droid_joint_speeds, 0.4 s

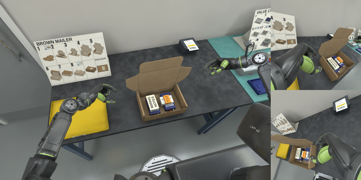R joints 33 53 -11 91 98 -78 48, 497 -270 226, -19 89 -41, 90 -1 -43, 27, tips 15 17 124, 15 75 125, 6 43 74, -10 40 65, -21 39 59. L joints 57 77 -64 99 137 -40 -4, 475 259 206, -12 -79 -60, -98 20 -7, 29, tips 15 -15 125, 15 -75 125, 7 -44 73, -10 -40 65, -21 -40 59. Torso joints 463. Base. Camera 76 234 848, 53 -12 -84, -23 -97 -1

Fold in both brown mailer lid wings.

[0.65, -0.15, -0.44, -0.41, 0.03, -0.60, 1.56, 0.65, 0.000, 0.000, 0.000, 0.000, 0.000, 0.000, 0.000, 0.000, 0.000, 0.000, 0.000, 0.000, 0.000, 0.000, 0.000, 0.66, -0.23, -0.41, -0.23, -0.48, -0.53, 2.04, 0.65, -0.002, 0.023, 0.002, -0.002, -0.031, 0.002, 0.000, 0.000, 0.006, 0.000, 0.000, 0.006, 0.000, 0.002, 0.005, -0.002, 0.000, 0.000, 0.000]
